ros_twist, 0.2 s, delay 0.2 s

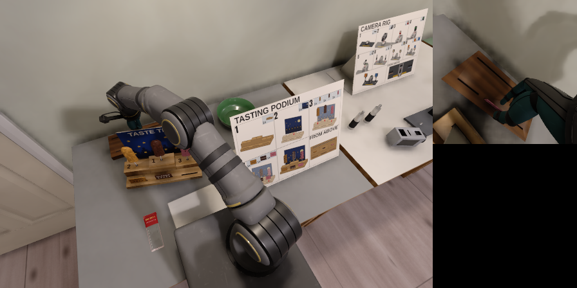R 570 215 69, -43 4 -90, 90 -11 -43, 8, tips 12 25 105, 13 54 106, 6 36 62. Base. Head -23 55. Camera 6 132 722, 52 -22 -82, -39 -92 0

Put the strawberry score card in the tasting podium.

twist: {linear: {x: 0.001, y: -0.001, z: -0.053}, angular: {x: 0.01, y: -0.01, z: 0.01}}
gripper: {position: 0.006}
thumb: {thumb_x: 0.000, thumb_y: -0.005, thumb_z: 0.000}
index: {index_x: 0.000, index_y: 0.000, index_z: 0.000}
middle: {middle_x: 0.000, middle_y: 0.000, middle_z: 0.000}
cmd_vel: {linear: {x: 0.000, y: 0.000}, angular: {z: 0.00}}
head: {pan: 0.00, tilt: 0.00}
